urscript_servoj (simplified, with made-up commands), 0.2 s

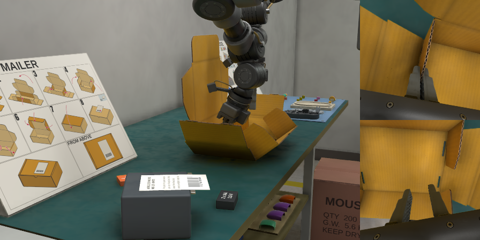R joints 93 16 -115 111 -67 -6 -11, 443 -124 127, 0 0 -100, 25 -97 0, 32. L joints 85 1 -126 102 -59 -36 8, 492 57 52, 42 -1 -91, -3 -100 0, 3. Torso joints 901. Base. Camera 86 1289 379, 39 -90 -20, -92 -39 -1
right: servoj([1.6178, 0.2831, -2.0010, 1.9392, -1.1623, -0.1061, -0.1971])
right: rq_move(182)
left: servoj([1.4831, 0.0199, -2.1949, 1.7760, -1.0305, -0.6350, 0.1402])
left: rq_move(248)
set_torso([0.901])
set_base([0.000, 0.000, 0.0000])

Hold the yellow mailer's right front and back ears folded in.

right: servoj([1.6645, 0.3340, -2.0190, 2.0447, -1.1576, -0.1060, -0.5392])
right: rq_move(192)
left: servoj([1.4779, 0.0231, -2.1956, 1.7645, -1.0210, -0.6228, 0.1257])
left: rq_move(245)
set_base([0.000, 0.000, 0.0005])
